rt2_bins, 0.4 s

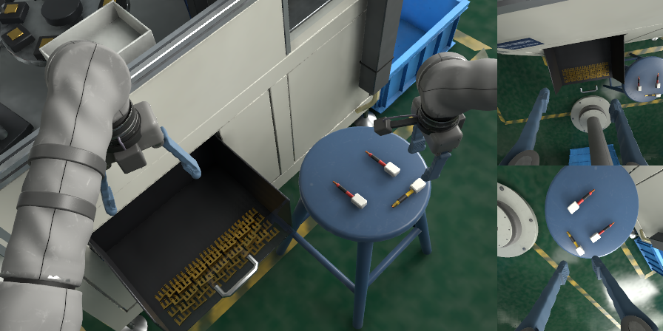R 529 -238 187, 4 -7 -100, 99 -16 5, 49. L 588 252 399, 0 0 -100, 0 -100 0, 124. Camera 160 187 1044, 52 -11 -85, -40 -91 -12

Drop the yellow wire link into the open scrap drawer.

0 127 125 90 126 129 183 154 128 128 128 128 128 128 0
